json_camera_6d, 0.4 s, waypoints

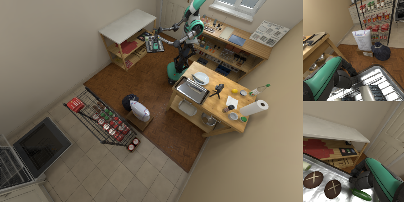R 66 -1192 1844, -30 34 89, -12 -94 31, 0, tips 16 41 124, 21 53 126, 4 54 124, -13 54 122, -28 55 109. L 24 -805 1660, -26 42 87, -14 -91 40, 0, tips 15 -40 124, 20 -52 125, 7 -52 123, -12 -53 121, -28 -51 109. Base. Camera 2077, 2 -43 -90
{"right": {"position": [0.066, -1.192, 1.844], "rotation": [-0.948, 0.012, -0.318, -0.118, -0.942, 0.314], "gripper": 0.000, "thumb": [0.016, 0.041, 0.124], "index": [0.021, 0.053, 0.126], "middle": [0.004, 0.054, 0.124], "ring": [-0.013, 0.054, 0.122], "little": [-0.028, 0.055, 0.109]}, "left": {"position": [0.024, -0.805, 1.660], "rotation": [-0.956, 0.015, -0.293, -0.136, -0.908, 0.396], "gripper": 0.000, "thumb": [0.015, -0.040, 0.124], "index": [0.020, -0.052, 0.125], "middle": [0.007, -0.052, 0.123], "ring": [-0.012, -0.053, 0.121], "little": [-0.028, -0.051, 0.109]}, "base": [0.000, 0.000, 0.000]}

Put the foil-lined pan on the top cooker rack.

{"right": {"position": [0.068, -1.192, 1.840], "rotation": [-0.948, 0.005, -0.319, -0.111, -0.943, 0.315], "gripper": 0.001, "thumb": [0.019, 0.074, 0.106], "index": [0.019, 0.031, 0.115], "middle": [0.005, 0.045, 0.120], "ring": [-0.011, 0.049, 0.120], "little": [-0.028, 0.052, 0.108]}, "left": {"position": [0.026, -0.807, 1.657], "rotation": [-0.954, 0.023, -0.298, -0.144, -0.908, 0.393], "gripper": 0.000, "thumb": [0.020, -0.073, 0.106], "index": [0.020, -0.038, 0.119], "middle": [0.005, -0.040, 0.116], "ring": [-0.012, -0.050, 0.119], "little": [-0.025, -0.047, 0.107]}, "base": [0.038, 0.003, 0.050]}
